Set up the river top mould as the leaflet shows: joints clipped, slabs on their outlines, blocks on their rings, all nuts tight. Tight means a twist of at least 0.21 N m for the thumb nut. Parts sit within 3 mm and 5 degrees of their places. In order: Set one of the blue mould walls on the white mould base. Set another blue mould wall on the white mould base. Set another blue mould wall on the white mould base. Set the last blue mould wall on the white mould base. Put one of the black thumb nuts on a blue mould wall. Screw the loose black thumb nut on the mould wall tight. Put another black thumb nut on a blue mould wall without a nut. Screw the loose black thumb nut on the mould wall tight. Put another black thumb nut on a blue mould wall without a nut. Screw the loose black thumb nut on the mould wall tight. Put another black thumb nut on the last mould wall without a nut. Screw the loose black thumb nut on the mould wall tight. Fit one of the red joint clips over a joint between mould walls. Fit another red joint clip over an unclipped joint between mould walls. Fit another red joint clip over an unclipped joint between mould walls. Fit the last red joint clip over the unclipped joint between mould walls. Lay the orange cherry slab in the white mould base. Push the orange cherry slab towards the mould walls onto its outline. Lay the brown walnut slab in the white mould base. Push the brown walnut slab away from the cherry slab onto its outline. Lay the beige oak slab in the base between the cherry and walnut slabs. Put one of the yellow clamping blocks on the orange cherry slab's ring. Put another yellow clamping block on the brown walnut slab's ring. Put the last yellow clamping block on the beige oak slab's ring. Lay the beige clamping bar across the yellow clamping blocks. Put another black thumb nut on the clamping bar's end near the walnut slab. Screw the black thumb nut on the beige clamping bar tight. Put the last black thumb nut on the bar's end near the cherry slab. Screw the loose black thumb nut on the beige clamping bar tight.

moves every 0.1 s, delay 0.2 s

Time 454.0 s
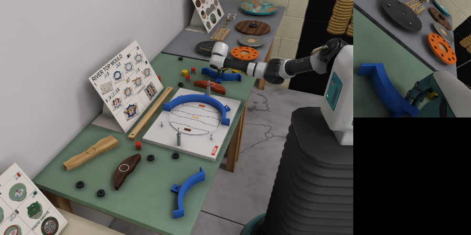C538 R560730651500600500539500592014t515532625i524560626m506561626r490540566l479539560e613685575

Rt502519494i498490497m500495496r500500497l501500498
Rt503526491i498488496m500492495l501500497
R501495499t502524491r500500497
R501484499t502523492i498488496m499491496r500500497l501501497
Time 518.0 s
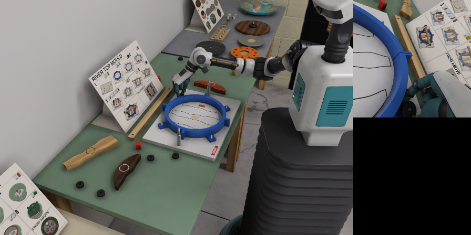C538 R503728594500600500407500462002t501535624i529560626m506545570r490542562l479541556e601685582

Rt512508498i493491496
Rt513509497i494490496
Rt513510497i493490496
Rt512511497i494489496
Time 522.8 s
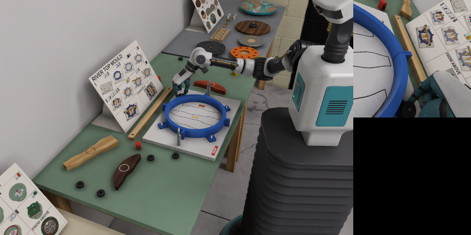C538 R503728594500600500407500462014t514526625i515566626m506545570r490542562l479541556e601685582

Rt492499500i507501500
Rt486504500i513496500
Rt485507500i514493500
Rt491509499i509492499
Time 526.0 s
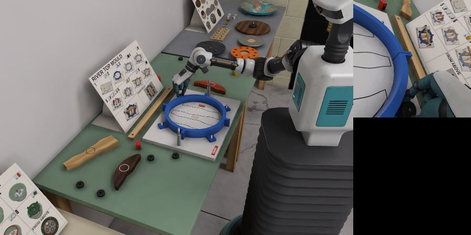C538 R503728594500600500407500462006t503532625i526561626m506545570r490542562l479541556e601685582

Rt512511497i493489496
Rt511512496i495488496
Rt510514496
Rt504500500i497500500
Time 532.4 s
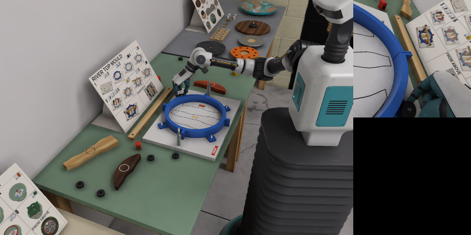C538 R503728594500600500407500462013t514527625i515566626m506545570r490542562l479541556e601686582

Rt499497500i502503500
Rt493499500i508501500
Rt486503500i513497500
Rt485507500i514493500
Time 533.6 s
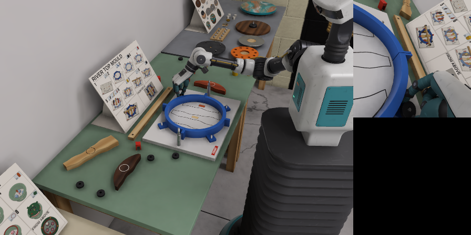C538 R503728594500600500407500462003t501534625i529560626m506545570r490542562l479541556e601685582

Rt512509497i493491496
Rt513510497i494490496
R501499499t512511497i494489496
Rt511513496
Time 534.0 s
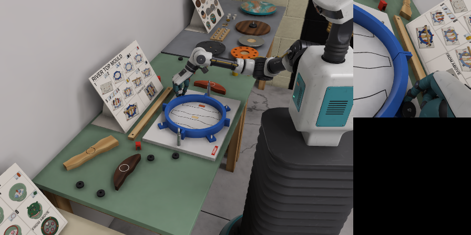C538 R503728594500600500407500462010t507529625i522564626m506545570r490542562l479541556e601685582

Rt509514496i497487496
Rt504499500i498501500
Rt502496500i499504500
Rt500496500
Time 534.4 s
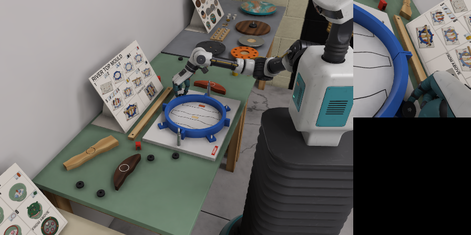C538 R503728594500600500407500462013t514527625i515565626m506545570r490542562l479541556e601686582

Rt495498499i505502499
Rt488502500i511498500
Rt485506500i515495500
Rt487508500i512493500
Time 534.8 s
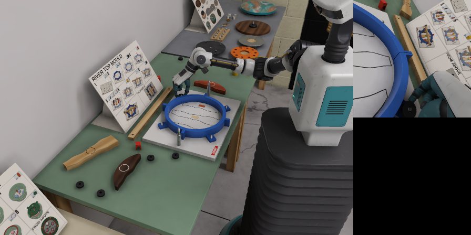C538 R503728594500600500407501462018t512523625i518569626m506545570r490542562l479541556e601686582

Rt496509499i504492499
Rt505512499i497489498
Rt510513499i493487497
Rt511508500
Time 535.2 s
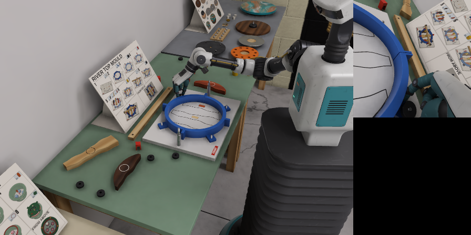C538 R503728594500600500407501462004t499534624i531560625m506545570r490542562l479541556e601686582

Rt511508499i494490497
Rt511508499i494491497
Rt512508498i493491496
Rt513509498i493491496
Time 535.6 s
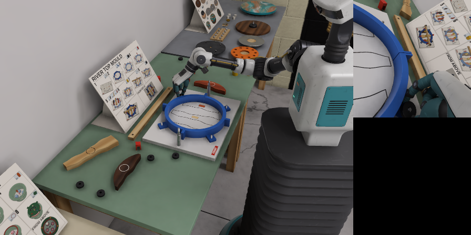C538 R503728594500600500407500462004t501533625i528560626m506545570r490542562l479541556e601686582

Rt513510497i493490496
Rt513511497i494489496
Rt512512496i495488496
Ri496487496
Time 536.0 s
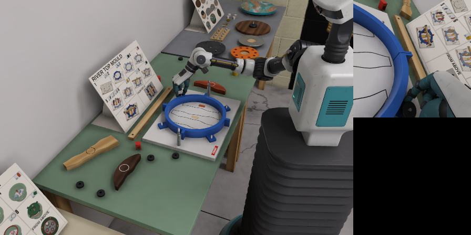C538 R503728594500600500407500462011t507529625i522564626m506545570r490542562l479541556e601686582

Rt504501499i496500499
Rt503498500i498503500
Rt502497500i500504500
Rt498498500i503502500
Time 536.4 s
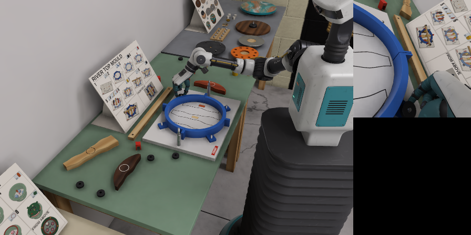C538 R503728594500600500407500462015t513525625i515567626m506545570r490542562l479541556e601686582

Rt491500500i509500500
Rt486504500i514496500
Rt486508500i514493500
Rt492509499i507492499
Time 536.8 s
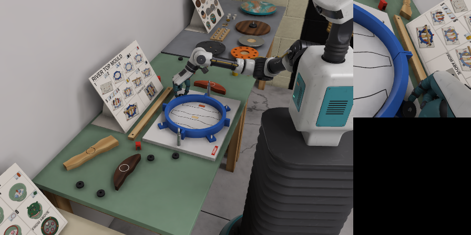C538 R503728594500600500407501462018t509524625i521569626m506545570r490542562l479541556e601686582

Rt501511499i499490498
Rt508512499i494488497
Rt510512499i493487497
Rt512508500i494490498
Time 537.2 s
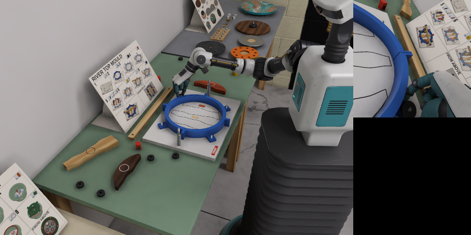C538 R503728594500600500407501462004t499533624i530561625m506545570r490542562l479541556e601686582

Rt512508499i494490497
Rt512508499i493490496
Rt512509498
Rt513510497i493490495
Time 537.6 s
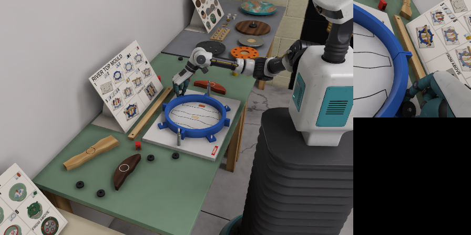C538 R503728594500600500407500462006t502532625i528561627m506545570r490542562l479541556e601686582

Rt514511497i494489496
Rt514512497i494488496
Ri495487496
Rt508514496
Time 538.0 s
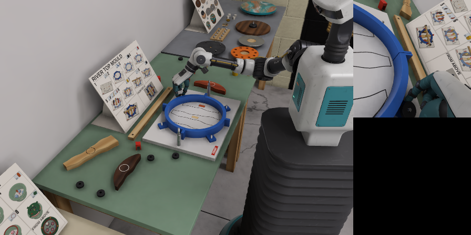C538 R503728594500600500407500462012t509528625i520565626m506545570r490542562l479541556e601686582

Rt502498499i498501499
Rt500496499i500504500
Rt499496500i502503500
Rt493498500i506501500
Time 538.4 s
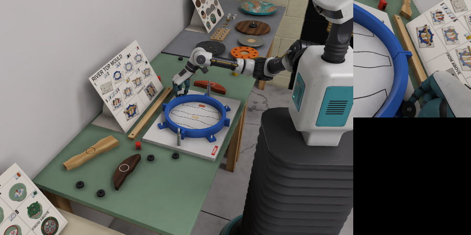C538 R503728594500600500407501462014t515526625i515567626m507545570r490542562l479541556e601686582

Rt487502500i512497500
Rt485507500i514494500
Rt489509500i510492500
Rt498510500i503491499
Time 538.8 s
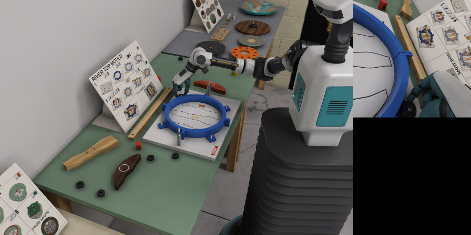C538 R503728594500600500407501462015t503526625i527566626m506545570r490542562l479541556e601686582

Rt506512499i496489498
Rt510513498i493488496
Rt511507499i494491497
Ri494491497
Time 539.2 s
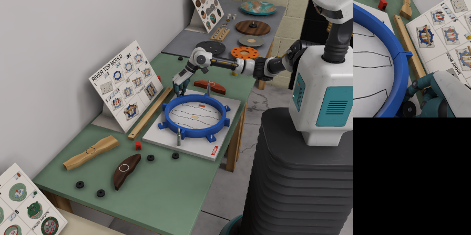C538 R503728594500600500407501462002t500535625i530559626m506545570r490542562l479541556e601686582

Rt511507499i494491497
Rt512508498i494491496
Rt512509497i494491496
Rt512510497i493490496
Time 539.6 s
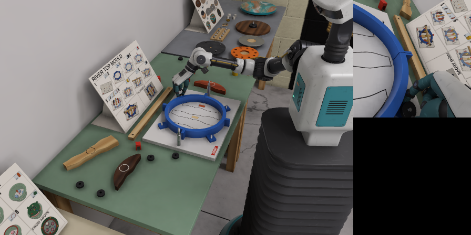C538 R503728594500600500407500462006t503532625i526561626m506545570r490542562l479541556e601686582

R501498499t512511497i494489496
Ri495488496
Rt509514496
Rt503500500i497501500
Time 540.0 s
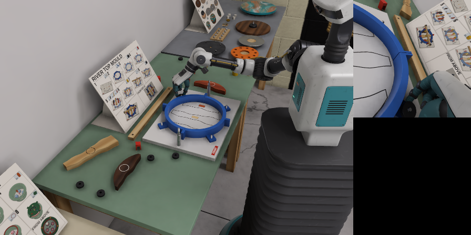C538 R503728594500600500407500462012t511528625i519565626m506545570r490542562l479541556e601686581

Rt502497499i499504500
Rt500496500i499504500
Rt496497500i504503500
Rt490500500i510499500
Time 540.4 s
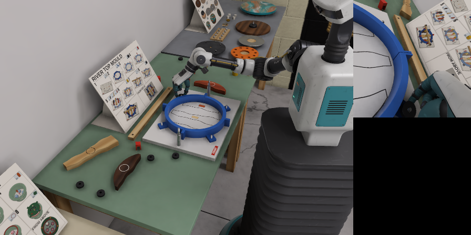C538 R503728594500600500407500462015t515526625i515568626m506545570r490542562l479541556e601686582

Rt485505500i514495500
Rt486508500i513493500
Rt494509499i506492499
Rt503511499i498490498
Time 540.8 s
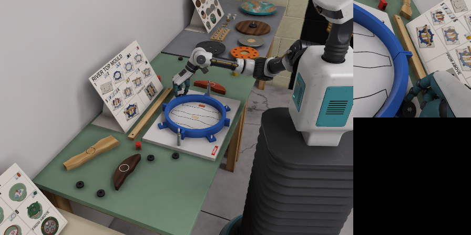C538 R503728594500600500407501462014t502526625i527566626m506545570r490542562l479541556e601686582

Rt509513499i493487497
Rt511508500
Ri495491497
Rt511507499i494491497
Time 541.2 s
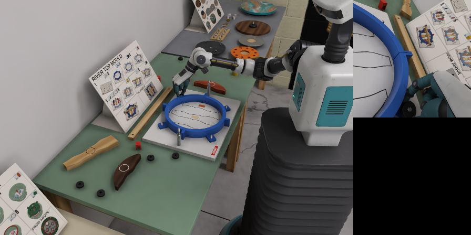C538 R503728594500600500407500462003t500534625i529559626m506545570r490542562l479541556e601686582

Rt512507498i494491496
Rt512508498i493491496
Rt512509497i493490496
Rt512510497i493490496
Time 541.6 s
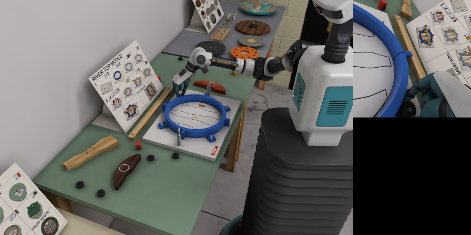C538 R503728594500600500407500462007t504531625i525562626m506545570r490542562l479541556e601686582

Rt512512496i495489496
Ri496488496
Rt505500500i497500500
Rt502498500i498502500
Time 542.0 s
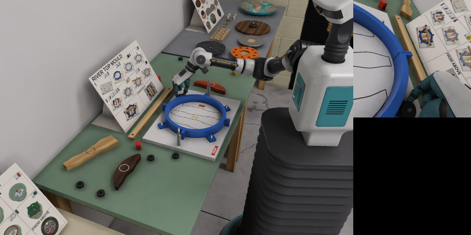C538 R503728594500600500407500462012t512528625i518565626m506545570r490542562l479541556e601686581

Rt501496500i500504500
Rt499497500i502503500
Rt493499500i508501500
Rt487504500i513497500
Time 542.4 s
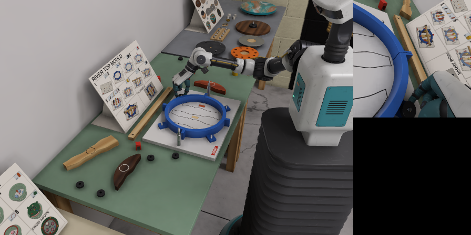C538 R503728594500600500407500462017t514524625i515568626m506545570r490542562l479541556e601686582

Rt485508500i514493500
Rt490509499i509492499
Rt499510499i501491498
Rt507512499i494488497
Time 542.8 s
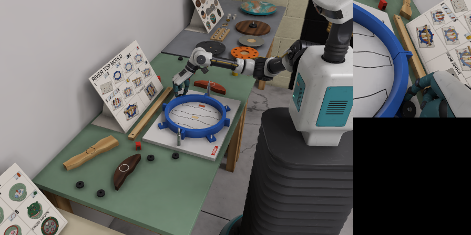C538 R503728594500600500407501462012t500528625i530565626m506545570r490542562l479541556e601686582

Rt510512499i493487497
Rt511508500i494490498
Rt511507499
Rt512507498i494491496
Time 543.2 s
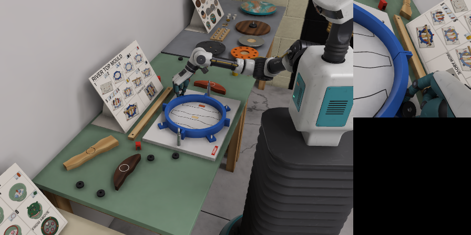C538 R503728594500600500407500462003t500534625i529559626m506545570r490542562l479541556e601686582

Rt512508498i493491496
Rt513509498i493491496
Rt513510497i493490496
Rt513512497i494489496
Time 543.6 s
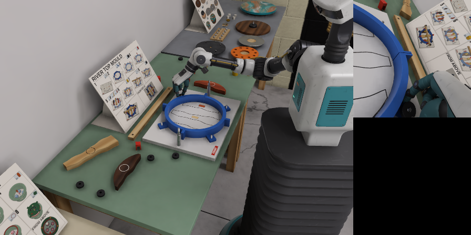C538 R503728594500600500407500462008t504530625i525562626m506545570r490542562l479541556e601686582

Rt512513496i495488496
Ri497487496
Rt504500499i497501499
Rt502497500i498504500
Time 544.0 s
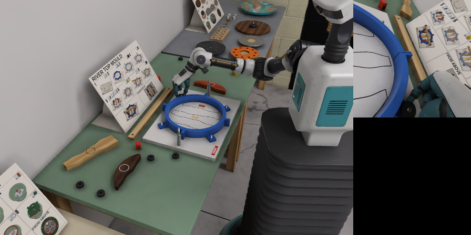C538 R503728594500600500407500462013t513527625i516566626m506545570r490542562l479541556e601686582

Rt501497500i500504500
Rt496498500i505502500
Rt489502500i511498500
Rt485506500i515494500
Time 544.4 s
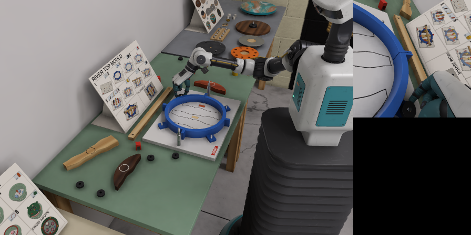C538 R503728594500600500407500462018t514524625i515569626m506545570r490542562l479541556e601686582

Rt487508500i512492500
Rt496509499i505492499
Rt505511499i497489498
Rt510513499i493487497
